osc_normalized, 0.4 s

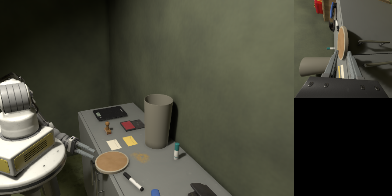R 293 -143 27, 2 -97 -25, -1 25 -97, 30. Camera -599 -723 783, 88 28 -38, 32 -95 3

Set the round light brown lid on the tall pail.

[-0.010, -0.024, -0.110, -0.324, -0.018, -0.004, 0.25]
